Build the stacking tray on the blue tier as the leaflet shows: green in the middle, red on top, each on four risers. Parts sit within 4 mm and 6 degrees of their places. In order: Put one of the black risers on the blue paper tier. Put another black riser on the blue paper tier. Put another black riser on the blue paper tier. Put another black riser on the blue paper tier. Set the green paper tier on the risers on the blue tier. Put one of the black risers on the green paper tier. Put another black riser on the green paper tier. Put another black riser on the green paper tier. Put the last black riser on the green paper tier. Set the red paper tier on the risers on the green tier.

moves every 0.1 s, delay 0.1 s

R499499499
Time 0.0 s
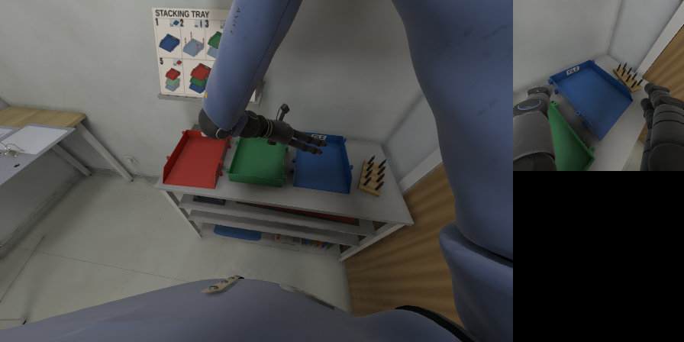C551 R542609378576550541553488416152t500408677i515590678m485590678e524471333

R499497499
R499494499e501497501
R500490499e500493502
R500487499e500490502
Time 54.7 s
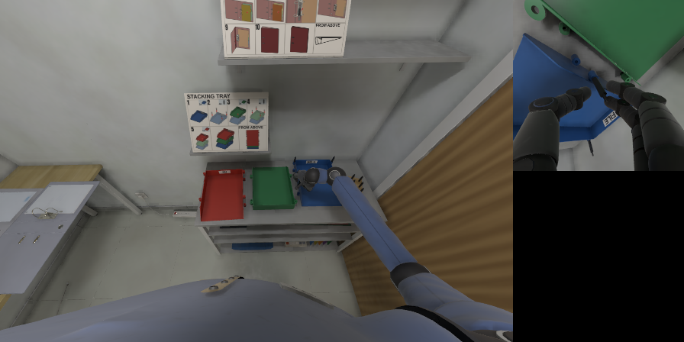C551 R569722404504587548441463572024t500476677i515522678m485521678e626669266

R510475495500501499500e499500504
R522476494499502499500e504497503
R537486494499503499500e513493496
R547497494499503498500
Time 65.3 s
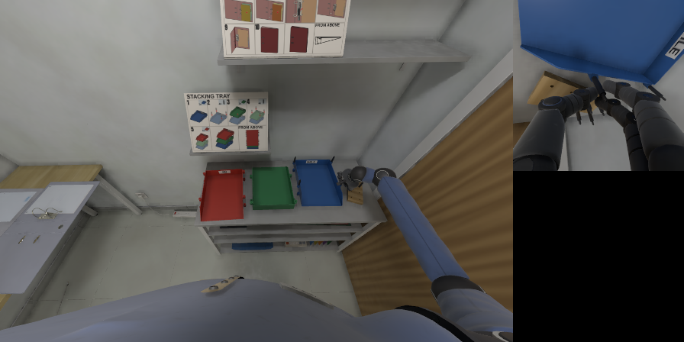C551 R636722404521587545467463587001t500487676i515516679m485505675e645658254

Rt500489500i500509499m500514501
Ri500506499m500514502
Ri500503500m500512502
hold
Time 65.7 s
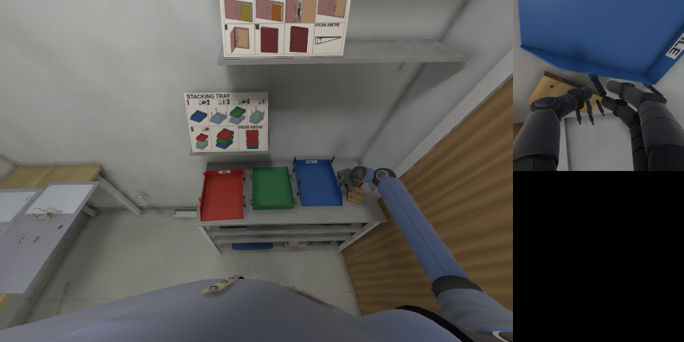C551 R636722404521587545467463587021t500477676i515523678m485518677e645658254

Rm500503501
Rm500502501
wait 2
R498489498
R498479497
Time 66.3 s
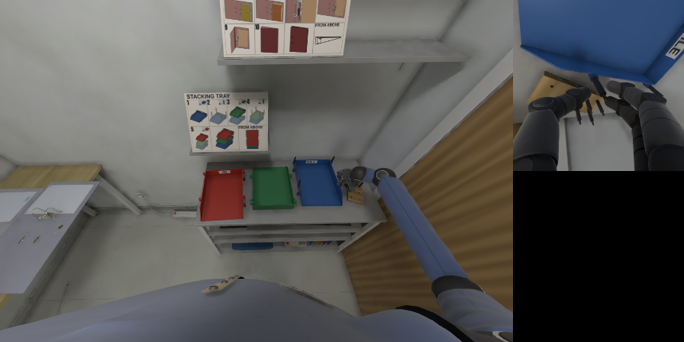C551 R636722404521587545467463587024t500476676i515523678m485522678e645658254

R498468496e501497507
R496463499
R488475514500502503500
R478492530501504506500
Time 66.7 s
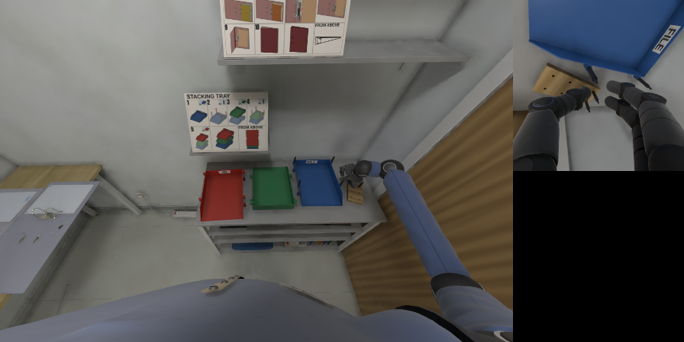C551 R635709404521587546467462587024t500476676i515523678m485522678e645658257

R473505538501504507500
R472511539501504508500
R473513537502504508500
R472513537503504507500
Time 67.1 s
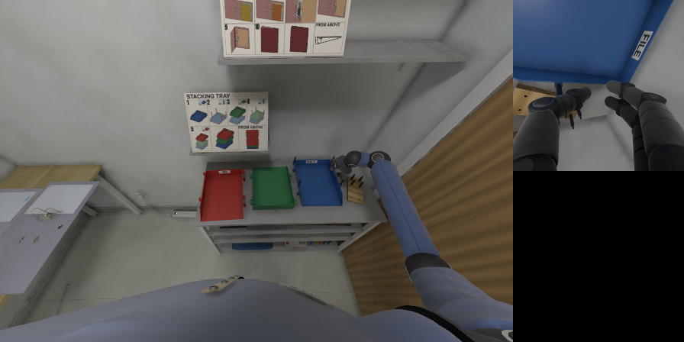C551 R624713420513588545477458588024t500476676i515523678m485522678e635661270

R472513537503504507500
R473514537503504508500
R472514538503505508500
R474514537503505507500
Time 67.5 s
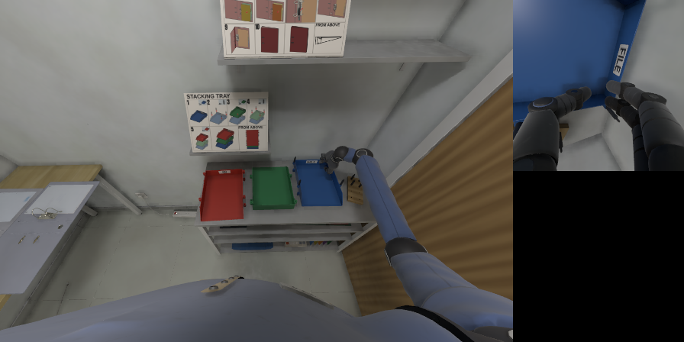C551 R612720437506588547488454588024t500476676i515523678m485522678e625662283

R476512533503504506500
R480510528503503505500
R485506519502502504500
R491503511
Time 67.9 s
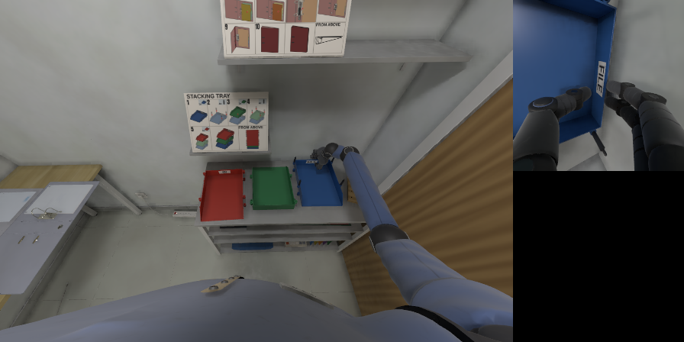C551 R603726451501587549497451587024t500476676i515523678m485522678e616661294

R495501504501501501500
R498499501
R499498500501500500500
R500498499
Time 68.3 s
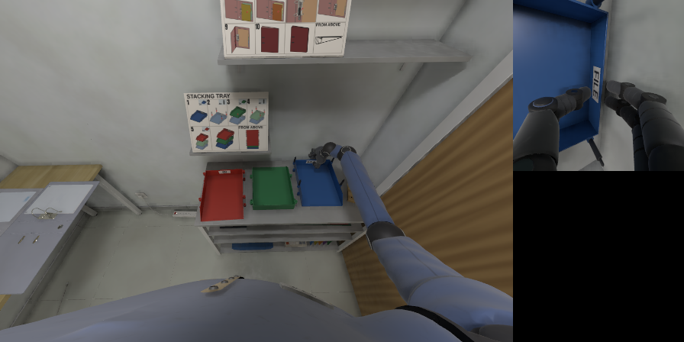C551 R601727454500587550499450587024t500476676i515523678m485522678e613660297

hold
hold
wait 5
R499502503
R499505506
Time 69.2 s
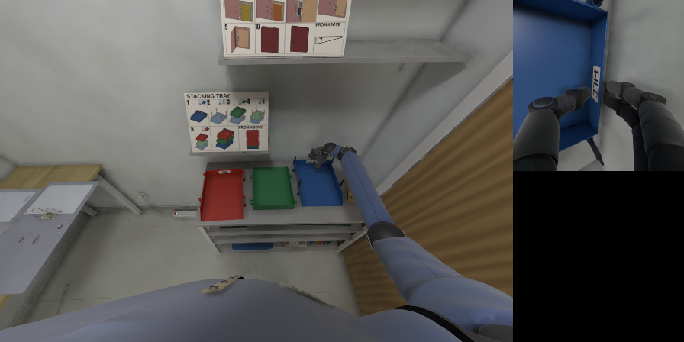C551 R601727454500587550499450586024t500476676i515523678m485522678e613660296

R499508507
R499511506
R498511503
R498509500
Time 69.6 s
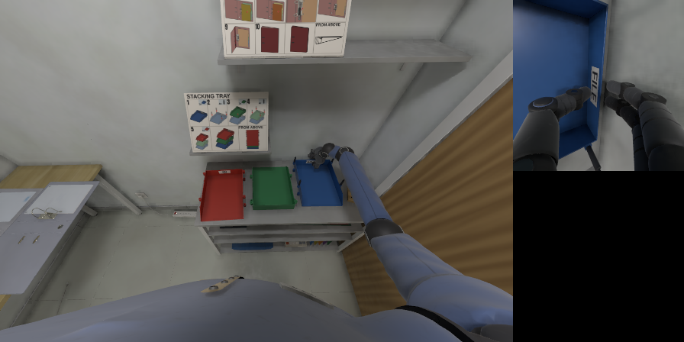C551 R601731457500587550499450587024t500476676i515523678m485522678e612659299

R499506499
R499505498
R499503497
R499500496
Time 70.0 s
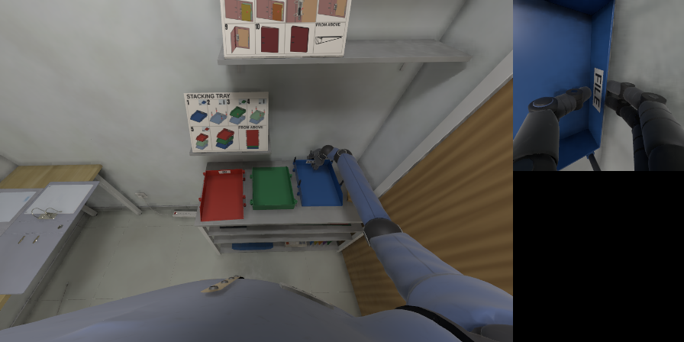C551 R601735457500587550499450587024t500476676i515523678m485522678e611659299

R499498494
R499498490
R499498486
R499497485
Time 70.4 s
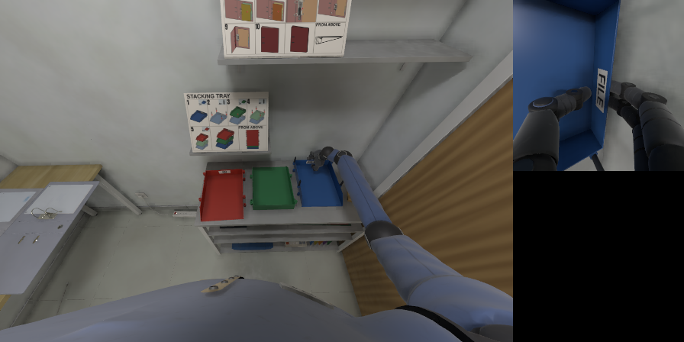C551 R601736454500587550499450587026t500476676i515525679m485524679e612661296

R500498486i500497499m500497499
R500498488
R499498492i500496499
R499498495m500497499
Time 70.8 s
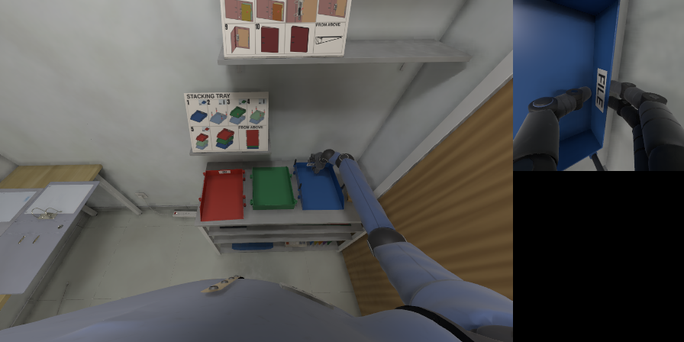C551 R601735449500586550499450586025t500476676i515524678m485524678e614663291

R499498497
Ri500497499m500497499
hold
Rm500497499
Ri500497499
Rm500497499
